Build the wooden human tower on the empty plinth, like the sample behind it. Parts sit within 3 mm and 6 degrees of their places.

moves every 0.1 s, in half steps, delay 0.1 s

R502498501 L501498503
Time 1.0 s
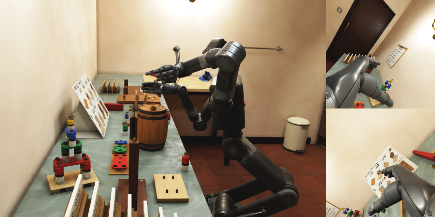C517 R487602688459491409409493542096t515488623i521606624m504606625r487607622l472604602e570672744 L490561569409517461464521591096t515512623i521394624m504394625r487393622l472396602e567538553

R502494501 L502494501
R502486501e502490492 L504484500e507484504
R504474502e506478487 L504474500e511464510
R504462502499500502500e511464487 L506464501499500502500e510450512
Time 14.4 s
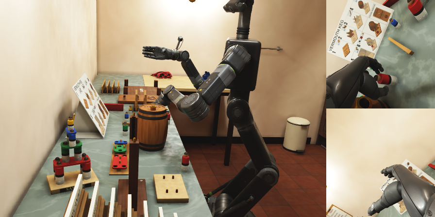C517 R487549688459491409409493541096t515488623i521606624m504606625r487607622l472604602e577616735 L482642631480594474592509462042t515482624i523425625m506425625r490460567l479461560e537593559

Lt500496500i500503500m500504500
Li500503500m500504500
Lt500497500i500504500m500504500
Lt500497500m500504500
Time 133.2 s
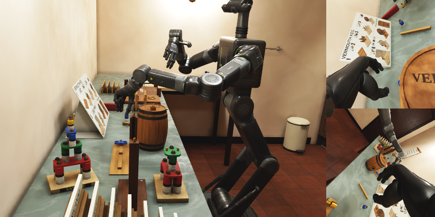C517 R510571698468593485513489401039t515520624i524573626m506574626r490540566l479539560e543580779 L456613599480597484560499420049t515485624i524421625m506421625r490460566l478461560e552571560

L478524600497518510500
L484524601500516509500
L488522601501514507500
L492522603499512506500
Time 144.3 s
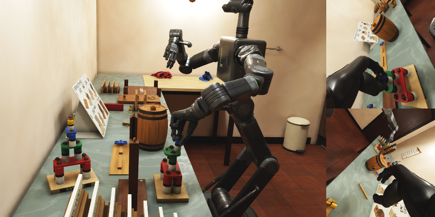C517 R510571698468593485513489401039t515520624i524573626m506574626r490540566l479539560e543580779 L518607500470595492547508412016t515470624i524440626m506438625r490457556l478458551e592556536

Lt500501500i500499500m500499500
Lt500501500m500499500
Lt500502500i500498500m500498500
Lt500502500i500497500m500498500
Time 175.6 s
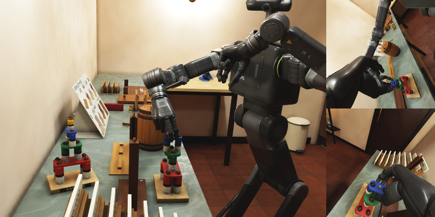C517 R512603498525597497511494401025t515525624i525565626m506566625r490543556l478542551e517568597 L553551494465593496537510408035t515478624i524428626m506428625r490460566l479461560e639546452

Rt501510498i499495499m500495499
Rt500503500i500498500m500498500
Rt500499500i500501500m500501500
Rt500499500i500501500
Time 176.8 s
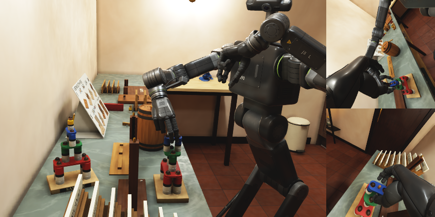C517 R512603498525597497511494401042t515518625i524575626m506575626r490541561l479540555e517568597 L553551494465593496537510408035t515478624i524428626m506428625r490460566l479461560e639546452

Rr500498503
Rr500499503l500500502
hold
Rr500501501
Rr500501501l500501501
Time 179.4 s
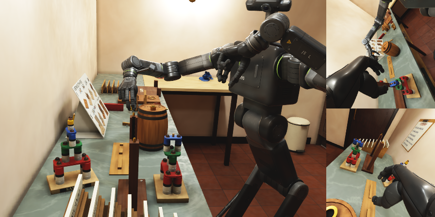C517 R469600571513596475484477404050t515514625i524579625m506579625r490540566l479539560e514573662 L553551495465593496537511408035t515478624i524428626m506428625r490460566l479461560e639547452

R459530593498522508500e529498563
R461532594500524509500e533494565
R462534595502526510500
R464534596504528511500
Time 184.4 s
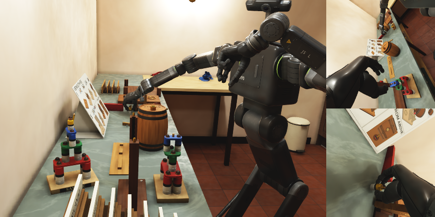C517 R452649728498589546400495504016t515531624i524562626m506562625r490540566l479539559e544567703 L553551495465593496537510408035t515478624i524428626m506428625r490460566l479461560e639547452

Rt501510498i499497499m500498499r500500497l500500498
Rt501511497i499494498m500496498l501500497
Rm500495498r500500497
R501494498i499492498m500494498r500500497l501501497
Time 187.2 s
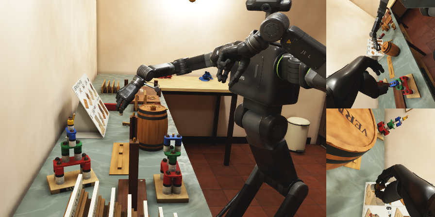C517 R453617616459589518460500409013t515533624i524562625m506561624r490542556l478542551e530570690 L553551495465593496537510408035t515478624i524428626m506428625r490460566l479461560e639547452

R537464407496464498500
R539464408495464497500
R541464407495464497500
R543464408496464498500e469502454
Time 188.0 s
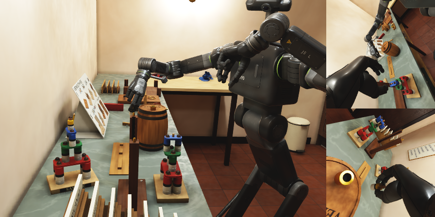C517 R470603574460591492512497401013t515533624i524562625m506561624r490543556l478542551e517573671 L553552495465594496537510408035t515478624i524428626m506428625r490460566l479461560e639547452

R551472409496464498500i499494498m500497500
R548474410498464499500
R551474409498464499500
R553474410498466499500t501509497
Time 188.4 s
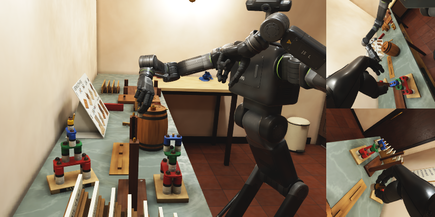C517 R481597553465591480539495408013t515533624i524562625m506561625r490543556l478542551e512573656 L553551495465594496537510408035t515478624i524428626m506428625r490460566l479461560e639547452

R553476410496464498500
R553478410498464499500
R553480410497466501500t501510497i498493498m500497498
R553480410497466501500
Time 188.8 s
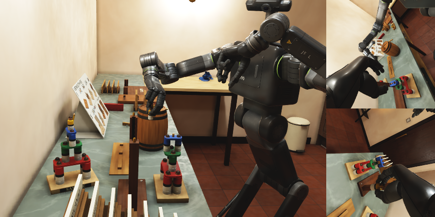C517 R493592532472591470562494422013t515533624i524562625m506561625r490543556l478542551e509572636 L553551494465594496537510408035t515478624i524428626m506428625r490460566l479461560e639547452

R552482412497464501500e507480403
R552480412497466501500e513472402
R550482416497468501500t502511497m500496499
R547486423497470501500
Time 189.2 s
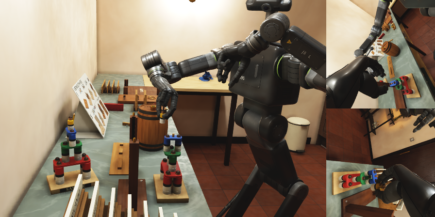C517 R504589511481591463580493441013t515533624i523562625m506561625r490543556l478542551e510568615 L553551494465593496537510408035t515478624i524428626m506428625r490460566l479461560e639546452

R537488438497476501500i499492498
R527490458498482499500e519474447
R514494480498490499500e509480473
hold
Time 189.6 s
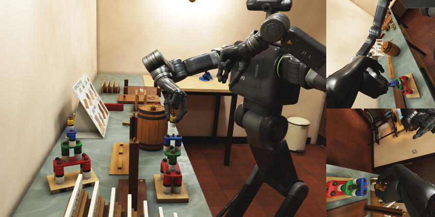C517 R512587498487590459589492455013t515534624i524562626m506561625r490543556l478542551e515563599 L553552494465593496537510408035t515478624i524428626m506428625r490460566l479461560e639546452

hold
hold
hold
hold
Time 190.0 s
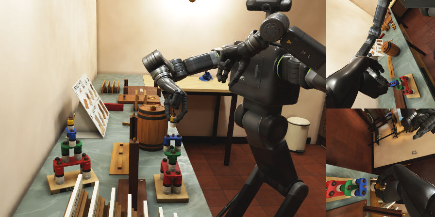C517 R511587499488590459589492456013t515533624i524562626m506561625r490543556l478542551e515562598 L553551495465593496537510408035t515478624i524428626m506428625r490460566l479461560e639547452

R503498504
R501498507
R501498507
hold
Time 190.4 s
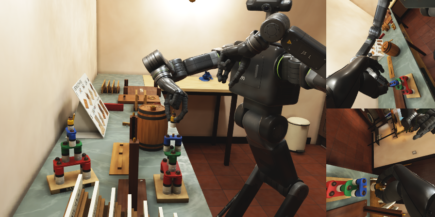C517 R511587499487590459589492455013t515533624i524562626m506561625r490543556l478542551e515562598 L553551494465593496537511408035t515478624i524428626m506428625r490460566l479461560e639547452

hold
hold
R504506502505504498500
R504514500511508496500e504490493
R505518498511510496500e502488492
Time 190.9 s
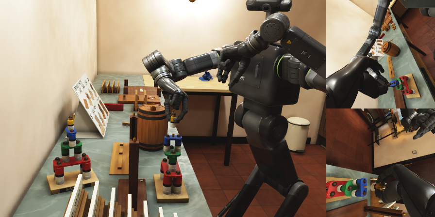C517 R512588499488591460589492454013t515533624i524562626m506561625r490543556l478542551e515562598 L553551494465593496537510408035t515478624i524428626m506428625r490460566l479461560e639547452

R504516500506508496500e500494496
R504516502e501500498
R501512503e502504496
R501512503
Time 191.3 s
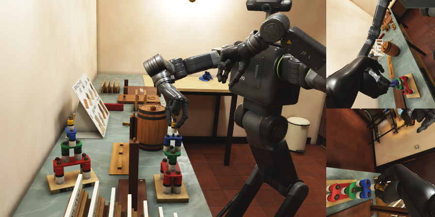C517 R512592498488593466586493449013t515533624i524562626m506561625r490543556l478542551e515561597 L553551494465593496537510408035t515478624i524428626m506428625r490460566l479461560e639547452

R501514503
R501512503
R503512504
hold
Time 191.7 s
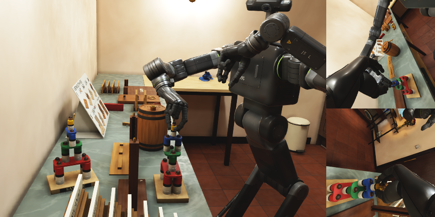C517 R512595498488593466586493449013t515533624i524562626m506561625r490543556l478542551e515563597 L553551494465593496537510408035t515478624i524428626m506428625r490460566l479461560e639547452

hold
hold
Rt502509498i499494498m500497499
Rt501503499i500498499m500499499
R501498503t500499500i500501500m500501500
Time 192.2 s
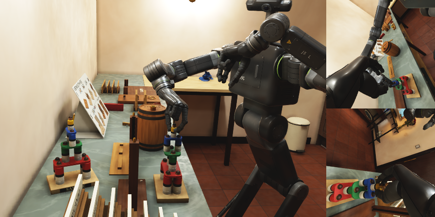C517 R512596498488593466586493449013t515533624i524562625m506561625r490543556l478542551e516563598 L553551494465593496537510408035t515478624i524428626m506428625r490460566l479461560e639547452

Rt500499500i500501500m500501500
Rt500498500i500502500m500502500
Rt500498500i500503500m500503500
Rt500495500i500506500m500506500r500499501l500499501
Rt500489500i500510500m500511500r500499504
Rt500489500i499510500m500511500l501498505
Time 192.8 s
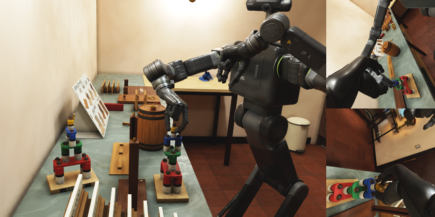C517 R512596498488593466586493449024t515528624i524568626m506567625r490542557l478541551e516563598 L553551494465593496537510408035t515478624i524428626m506428625r490460566l479461560e639547452

Rm500507500r500499507l501499503
Rl501498503
Rr500499504l501499504
Rr500500502
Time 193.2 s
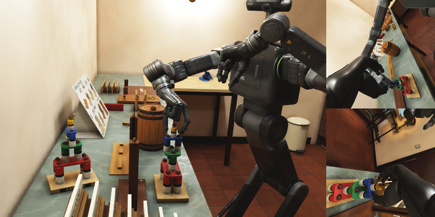C517 R512596498488593466586493449042t515519624i523576626m506576625r490541564l479539556e516563598 L553551494465593496537510408035t515478624i524428626m506428625r490460566l479461560e639547452

Rl500501503
Rr500500501l500500501
Rl500500501
hold
R501496503
R501482503
R502466505
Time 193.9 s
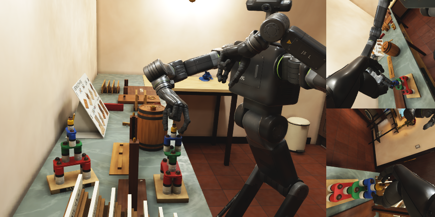C517 R512596498488593466586493449043t515518624i523576626m506576625r490540566l478539560e516563598 L553551494465593496537510408035t515478624i524428626m506428625r490460566l479461560e639547452

R502454514
R501448530
R500442554
R501444576
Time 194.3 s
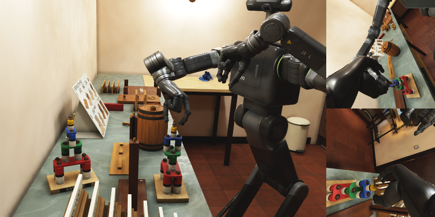C517 R512588501488593466586493449043t515518624i523576626m506576625r490540566l478539560e514560600 L553552494465593496537511408035t515478624i524428626m506428625r490460566l479461560e639547452

R505446585e470486574
R511454581
R513466564
R511478546
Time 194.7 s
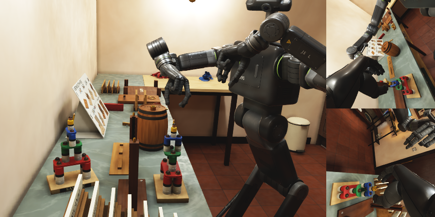C517 R513577517487593466586493449043t515518624i523576626m506576625r490540566l478539560e507557615 L553551495465593496537510408035t515478624i524428626m506428625r490460566l479461560e639546452

R506488523
hold
R501498503
hold
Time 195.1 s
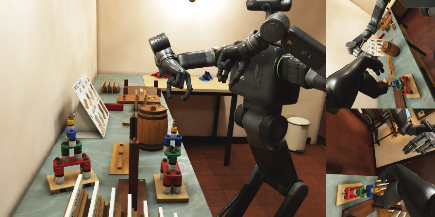C517 R515574523488593466586493449043t515518624i523576626m506576625r490540566l478539560e506557620 L553551494465593496537511408035t515478624i524428626m506428625r490460566l479461560e639546452

hold
hold
hold
R502498505
hold
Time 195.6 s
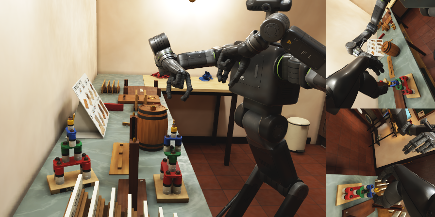C517 R515574523488593466586493449043t515518624i523576626m506576625r490540566l478539560e506557620 L553551494465593496537510408035t515478624i524428626m506428625r490460566l479461560e639546452

hold
hold
hold
hold
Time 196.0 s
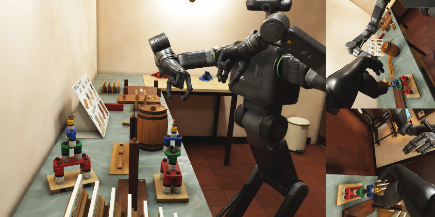C517 R515574524488593466586493449043t515518624i523576626m506576625r490540566l478539560e506557620 L553551494465593496537510408035t515478624i524428626m506428625r490460566l479461560e639546452

hold
hold
hold
hold
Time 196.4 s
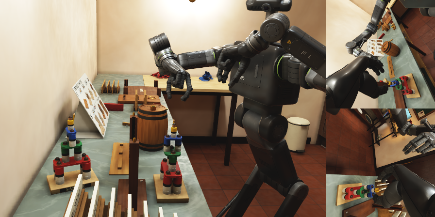C517 R515574524488593466586493449043t515518624i523576626m506576625r490540566l478539560e506557620 L553551494465593496537510408035t515478624i524428626m506428625r490460566l479461560e639546452

done
